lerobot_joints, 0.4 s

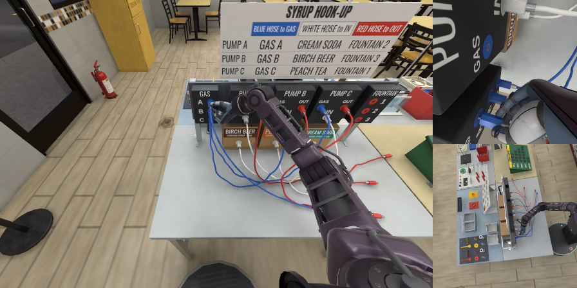R joints 51 31 -35 88 69 -67 164, 632 -75 291, 65 76 -4, -7 1 -100, 9, tips 13 27 104, 19 49 105, 5 47 105, -8 36 47, -18 35 43. Torso joints 725. Base. Head -9 49. Camera 125 -14 663, 65 -10 -75, -15 -99 0
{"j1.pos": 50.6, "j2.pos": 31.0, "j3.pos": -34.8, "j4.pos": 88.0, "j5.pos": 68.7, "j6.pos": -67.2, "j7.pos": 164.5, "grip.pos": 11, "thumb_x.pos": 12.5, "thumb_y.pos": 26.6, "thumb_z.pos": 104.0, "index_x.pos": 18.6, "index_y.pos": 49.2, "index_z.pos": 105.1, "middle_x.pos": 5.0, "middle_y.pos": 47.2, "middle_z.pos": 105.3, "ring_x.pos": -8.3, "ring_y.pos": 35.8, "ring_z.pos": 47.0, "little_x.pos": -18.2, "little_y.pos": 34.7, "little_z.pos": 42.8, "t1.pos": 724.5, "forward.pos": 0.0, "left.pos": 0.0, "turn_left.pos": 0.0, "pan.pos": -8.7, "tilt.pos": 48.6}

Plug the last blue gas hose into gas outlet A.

{"j1.pos": 53.1, "j2.pos": 29.4, "j3.pos": -34.9, "j4.pos": 82.5, "j5.pos": 69.9, "j6.pos": -68.1, "j7.pos": 162.6, "grip.pos": 0, "thumb_x.pos": 18.5, "thumb_y.pos": 56.5, "thumb_z.pos": 90.2, "index_x.pos": 16.9, "index_y.pos": 32.5, "index_z.pos": 98.1, "middle_x.pos": 4.0, "middle_y.pos": 30.7, "middle_z.pos": 96.1, "ring_x.pos": -8.4, "ring_y.pos": 36.0, "ring_z.pos": 46.9, "little_x.pos": -17.8, "little_y.pos": 34.7, "little_z.pos": 42.8, "t1.pos": 724.6, "forward.pos": 0.0, "left.pos": 0.2, "turn_left.pos": 0.0, "pan.pos": -8.7, "tilt.pos": 48.5}
